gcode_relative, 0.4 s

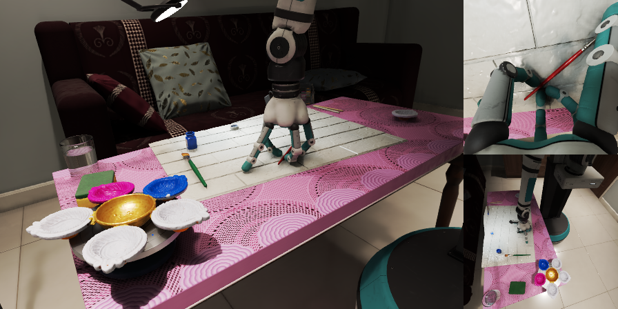R 285 -410 5, 0 0 -100, -34 94 0, 17, tips 0 -17 132, 112 -36 130, 10 13 133, -10 13 133, -108 -35 133. Camera 719 95 303, -46 -80 -39, -85 52 -6

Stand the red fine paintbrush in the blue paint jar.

G91 G1 X0.0 Y0.1 Z0.0 A0.0 B0.0 C0.0 S4.2
M100 (thumb) 0.0 7.7 0.6
M100 (middle) -4.3 -6.5 0.5
M100 (ring) 4.2 -5.9 -0.4
M100 (little) -1.5 0.2 -1.5
